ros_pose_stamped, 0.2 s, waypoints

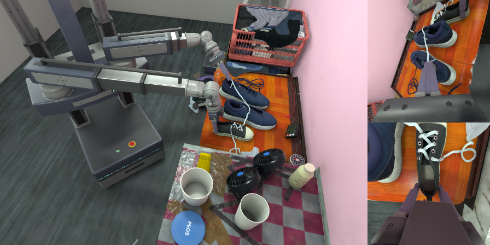R 570 414 33, 15 14 -98, 69 -72 0, 49. L 396 610 123, 79 14 -60, -28 -78 -56, 0. Camera 1034 -57 912, -52 31 -80, 53 85 -1
right_pose: {position: {x: 0.5696, y: 0.4137, z: 0.0326}, orientation: {x: -0.923, y: -0.370, z: -0.097, w: 0.038}}
right_gripper: {position: 0.0487}
left_pose: {position: {x: 0.3963, y: 0.6104, z: 0.1234}, orientation: {x: -0.854, y: 0.261, z: -0.401, w: 0.203}}
left_gripper: {position: 0.0000}

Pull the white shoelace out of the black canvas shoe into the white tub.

right_pose: {position: {x: 0.5699, y: 0.4137, z: 0.0322}, orientation: {x: -0.924, y: -0.369, z: -0.096, w: 0.039}}
right_gripper: {position: 0.0388}
left_pose: {position: {x: 0.3786, y: 0.6183, z: 0.1230}, orientation: {x: -0.857, y: 0.252, z: -0.400, w: 0.206}}
